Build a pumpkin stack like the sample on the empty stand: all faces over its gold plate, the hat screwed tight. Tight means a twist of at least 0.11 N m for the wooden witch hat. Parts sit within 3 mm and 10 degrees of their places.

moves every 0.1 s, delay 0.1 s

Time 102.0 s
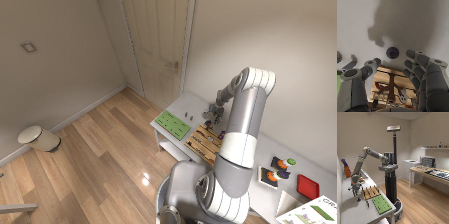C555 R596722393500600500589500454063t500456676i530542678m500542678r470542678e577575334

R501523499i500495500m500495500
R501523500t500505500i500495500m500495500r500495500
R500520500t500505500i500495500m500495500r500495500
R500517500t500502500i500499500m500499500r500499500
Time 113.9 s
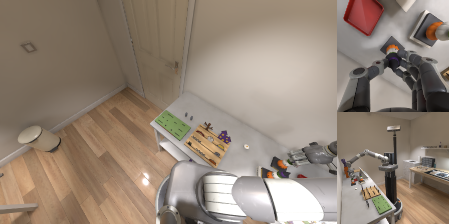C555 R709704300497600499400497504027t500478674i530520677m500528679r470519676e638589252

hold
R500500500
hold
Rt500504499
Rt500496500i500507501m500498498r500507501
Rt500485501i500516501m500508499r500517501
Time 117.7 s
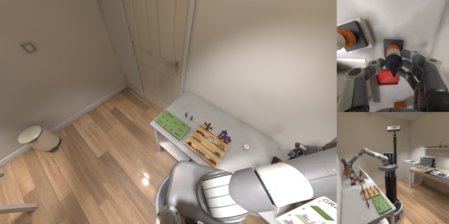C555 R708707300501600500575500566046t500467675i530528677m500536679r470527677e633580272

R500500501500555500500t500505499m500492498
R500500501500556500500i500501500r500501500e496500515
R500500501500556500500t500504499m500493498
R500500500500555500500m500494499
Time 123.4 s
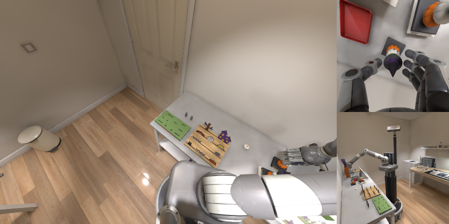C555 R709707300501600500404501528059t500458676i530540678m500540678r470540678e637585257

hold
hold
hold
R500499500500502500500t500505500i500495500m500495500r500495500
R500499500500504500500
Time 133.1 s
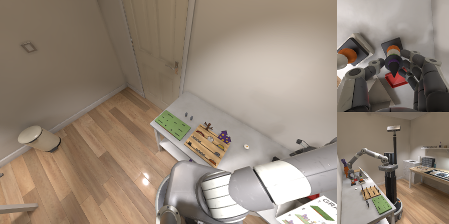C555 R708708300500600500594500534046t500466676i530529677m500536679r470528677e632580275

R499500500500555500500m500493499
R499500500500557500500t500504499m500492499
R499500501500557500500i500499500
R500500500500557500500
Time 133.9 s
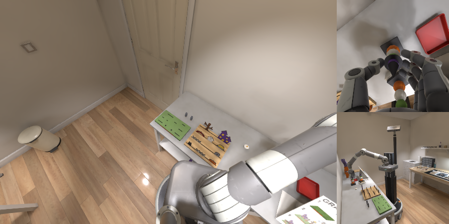C555 R709708301500600500518500402046t500465676i530529677m500535679r470530677e628582290

R500500500500556500500t500505499
R500500500500557500500t500506498i500499500m500493498r500499500
R500500500500557500500t500507498
R500500500499554500500m500492498
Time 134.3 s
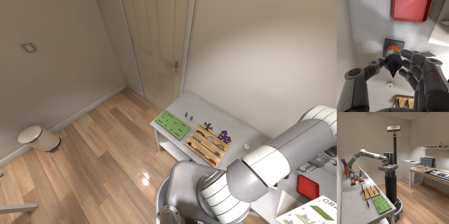C555 R709708301500600501435501424046t500465676i530529677m500534678r470529677e626586299

R500500500499545500500r500499500
R500500500500533500500
R500499500500517500500
hold
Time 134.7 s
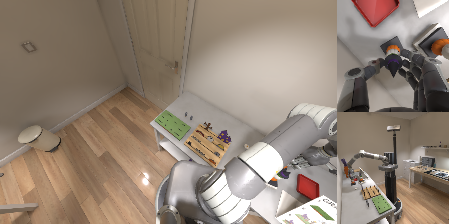C555 R709708300500600500403500475046t500466675i530529677m500535678r470528677e623590305

hold
R499499500500500500500
Rt500505499
R500500500500499500500t500503500m500496500
R499500500500497500500t500499500m500501500e501496496
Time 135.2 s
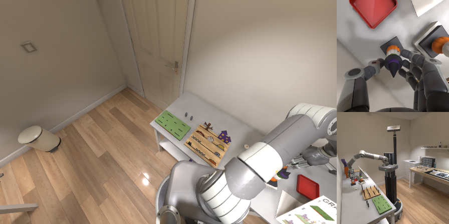C555 R709708300500600500403500476046t500466676i530529677m500535678r470528677e623590306

R499499500500495500500t500498500i500502500m500502500r500502500
R499500500500493500500t500497500i500504500m500503500r500504500
R499500500500484500500t500496500i500505500m500504500r500505500
R499500499500471500500t500493500i500509501m500505500r500509501
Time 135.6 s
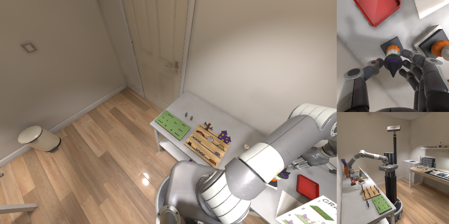C555 R709709300500600500406500466051t500463676i530531677m500537679r470531677e624589305

R500499499500459500500t500493500m500503500r500508501
R500499500500449500500t500496500i500506501
R500500500500445500500i500503500m500500499
R499500500500444500500i500502500r500502500
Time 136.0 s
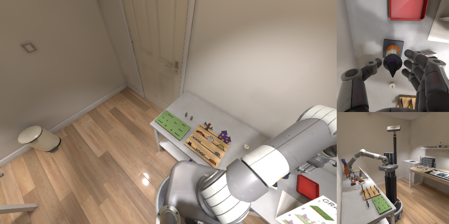C555 R709708300500600500448500415060t500457676i530538678m500541679r470539678e625586299

R499499500500444500500
R500499500500443500500
R500500500500443500500
R500500500500444500500e506495478
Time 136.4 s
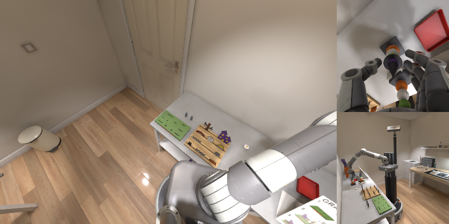C555 R709708300501600500532500405060t500457676i530540678m500540678r470540678e628582292

R499500500500444500500
R500499499500444500500
R499500500500444500500
R500500500500444500500
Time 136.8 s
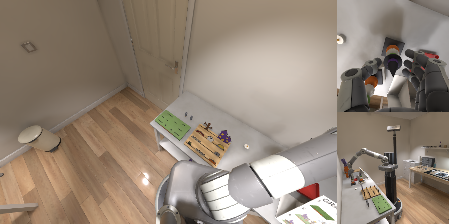C555 R709708300501600500593499464060t500457676i530540678m500540678r470540678e630580283

R500500499499445501500
R500500499499446501500
R499500500500446500500
R500500500500447500500
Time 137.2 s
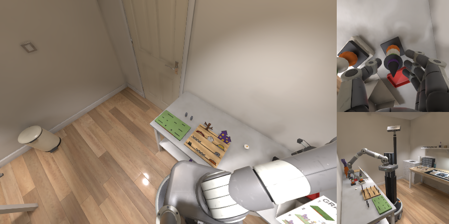C555 R708708300500600500589500546060t500457676i530540678m500540678r470540678e632581276

R500500500500447500500
R500500500500446500500e506504481
R500499500500447500500
R500499499500448500500
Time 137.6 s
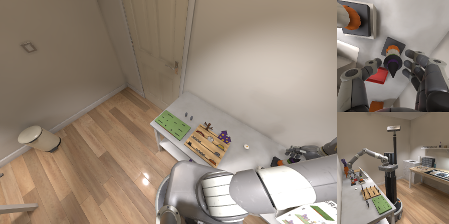C555 R708708300501600500525500597060t500457676i530540678m500540678r470540678e634581268

R500500500499449500500
R500501500499449500500
R500501500500449500500
R500500500500449500500
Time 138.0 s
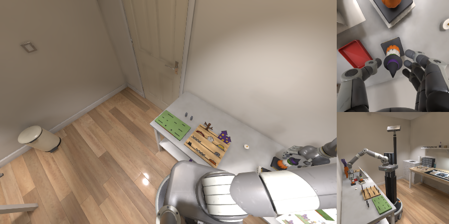C555 R709708300501600500449501586060t500457676i530540678m500540678r470540678e636583262

R500500500500449500500e505510479
R500500500500455500500e507515474
R501500499500463500500e505512481
R500499500500477500500
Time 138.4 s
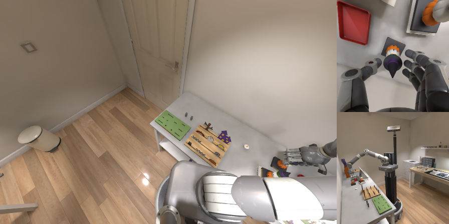C555 R709708300501600500405501530060t500457676i530540678m500540678r470540678e638587254

R499500501500492500500
R499500501500499500500
R500500500
Rt500502500i500498500m500499500r500498500
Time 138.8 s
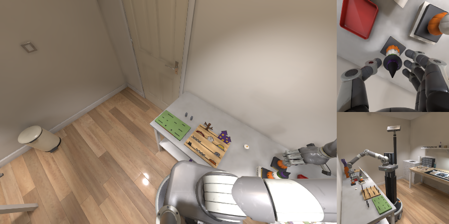C555 R709708300500600500401500516060t500457676i530540678m500540678r470540678e638589252

R500499501500501500500t500505500i500495500m500495500r500495500
R500499500500503500500
R501500500500505500500t500505500i500495500r500495500
R501500500500507500500t500505500i500495500m500496500r500495500
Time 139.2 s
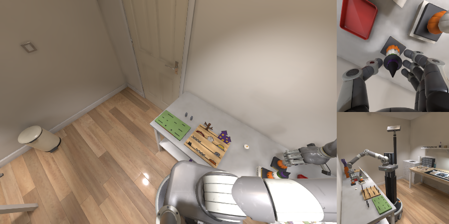C555 R709708300500600500402500520052t500461676i530536678m500537678r470536678e638588252

R500500500500515500500t500505500m500496500r500495500
R500500499500526500500i500497500m500500501r500497500
R499500499500537500500i500499500m500499500r500499500e497492514
R499500499500546500500t500505498i500498499m500497499r500499499e494487523
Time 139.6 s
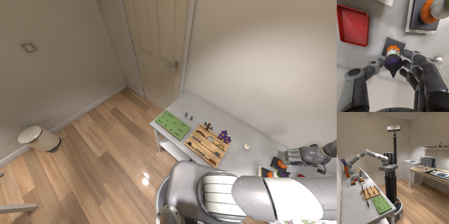C555 R709708300500600500413500548048t500465676i530532678m500536678r470531678e638588253

R499500500500551500500t500507498i500497499m500494499r500497499
R499499500500552500500m500495499
R499499499500552500500t500508499i500497500m500493499r500497500
R499499500500551500500i500497500r500497500
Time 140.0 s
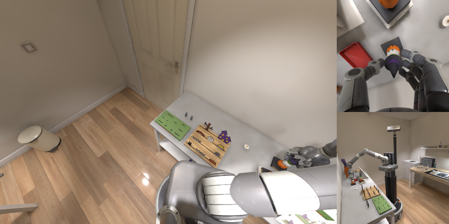C555 R709708300500600500472500596046t500466675i530529677m500536678r470529677e636583262

R499499500500551500500m500491499
R499500500500553500500m500492499
R499500501500554500500t500503499i500501500m500494499r500501500
R499499501500554500500t500502499
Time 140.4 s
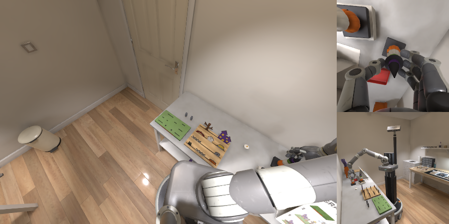C555 R708708300500600500550500587046t500467676i530527677m500536679r470527677e634581268

R499499501500554499500t500501500i500502501m500495499r500502501
R500500500500554499500t500501500i500502501r500502501
R499500500500554500500
R499500500501555500500r500501500e497500514
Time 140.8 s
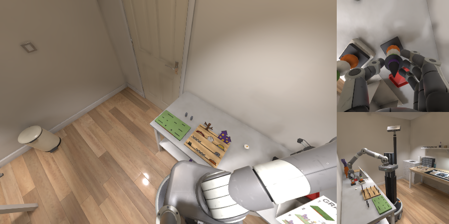C555 R708708300501600500598499521047t500466676i530529678m500536679r470529678e632580276

R500500500501556500500
R500500500500557500500m500496499
R500500501500557500500
R500500501500557500500
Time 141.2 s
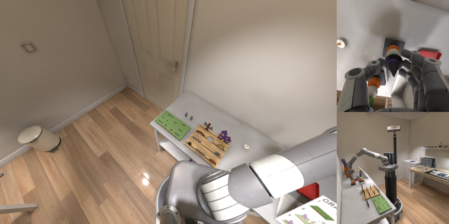C555 R708708300500600500579500439047t500466676i530529678m500536678r470530678e630581283

R500500500500557500500
R500500500500556500500m500495499e494504517
R501500500500556500500
R501500500500557500500
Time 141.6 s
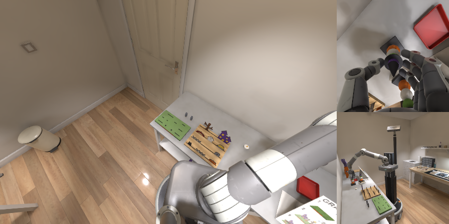C555 R708708301500600500503500400047t500465676i530529678m500536678r470530678e628583292

R500500500500557500500t500503499
R500500500500557500500
R501500499499556500500e494509516
R501500499499548500500t500504499i500500499r500499499
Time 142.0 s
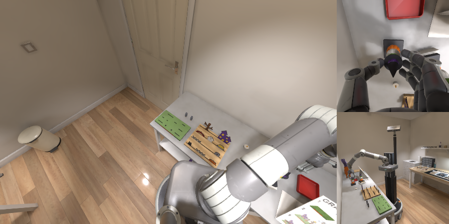C555 R709708301500600501425500434047t500465676i530529678m500535678r470530678e625586300

R500500499500537500500t500505499i500499499m500495499
R500500500500522500500
Rt500506499i500499500m500494499r500499500
hold
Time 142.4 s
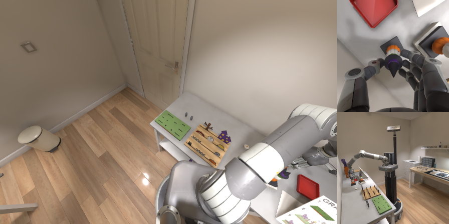C555 R709708300500600500403500476047t500466676i530528677m500535678r470528677e624589305

hold
R499500499500498500500t500503499m500496499
R499500499500497500500t500501500m500499500
R499500499500495500500t500499500i500502500m500501500r500502500
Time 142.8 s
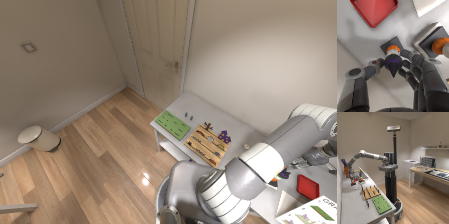C555 R709708300500600500404500474047t500466676i530528678m500535678r470528677e624589305

R499499500500491500500t500497500i500503500m500503500r500504500
R499499500500479500500t500496500i500505500m500504500r500505500
R499500500500465500500t500494500i500509500m500507500r500509500
R499500500500454500500t500493500i500509501m500504500r500508501
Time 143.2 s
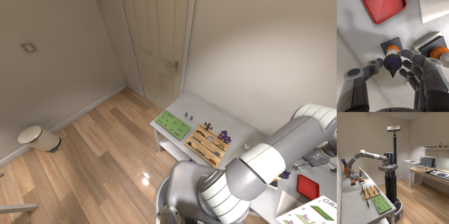C555 R709708300500600500413500451053t500462676i530531678m500538678r470532677e624588303

R499500500500447500500m500501500r500507501
R500499500500444500500t500498500
R500499500500444500500i500502500r500502500
R500500500500444500500
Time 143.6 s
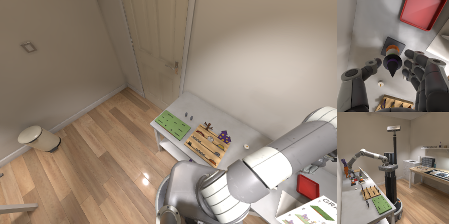C555 R709708300500600500476500403061t500457676i530539678m500541678r470539678e626584296

R500500500500444500500
R500499500500444500500e507494478
R499499500500444500500
R500499500500444500500
